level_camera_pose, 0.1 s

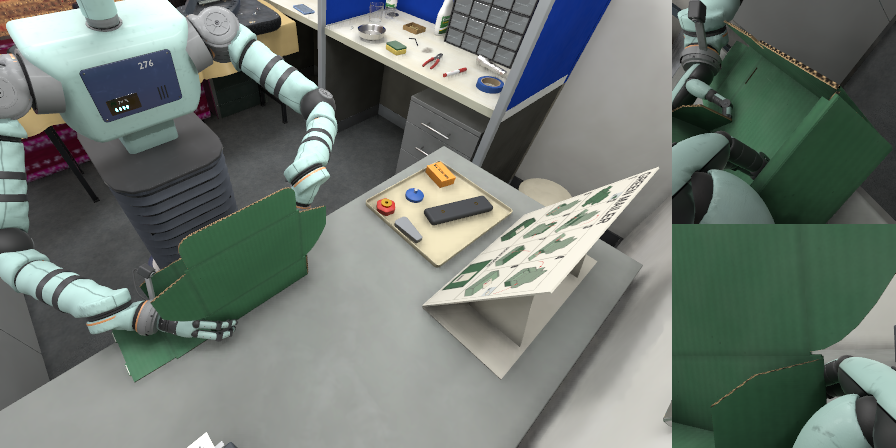R -204 646 314, 73 52 44, 64 -32 -70, 55, tips 17 5 101, 17 73 106, 3 72 105. L -97 644 477, 16 99 1, 76 -13 64, 45, tips 13 -22 104, 17 -76 108, 3 -83 105. Base. Camera 1484, 2 75 66, 100 -3 0
R449661329573552544564468430055t500500500i500500500m500500500 L476661369516599501576487564045t500500500i500500500m500500500 B500500500

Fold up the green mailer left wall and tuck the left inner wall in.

R449664328573553543565467431059t472495495i500499500 L476662369516599502576486564029t501494499i501501499m500502500
